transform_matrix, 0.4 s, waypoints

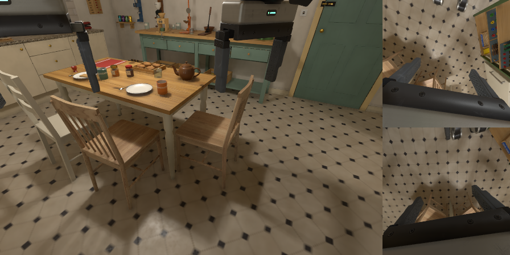R 371 -283 423, 0 0 -100, 0 100 0, 110. L 433 34 438, 0 0 -100, 0 100 0, 110. Base. Head -26 34. Camera 119 -40 543, 74 -37 -57, -45 -90 0
right matrix: -1.000 0.000 -0.002 0.371 0.000 1.000 0.000 -0.283 0.002 0.000 -1.000 0.423; gripper: 0.110
left matrix: -1.000 0.000 0.000 0.433 0.000 1.000 0.000 0.034 0.000 0.000 -1.000 0.438; gripper: 0.110
base: 0.000 0.000 0.000
head: -0.461 0.602

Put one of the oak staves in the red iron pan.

right matrix: -1.000 0.000 0.000 0.371 0.000 1.000 0.000 -0.282 0.000 0.000 -1.000 0.423
left matrix: -1.000 0.000 0.000 0.433 0.000 1.000 0.000 0.035 0.000 0.000 -1.000 0.438
base: 0.114 0.014 0.240
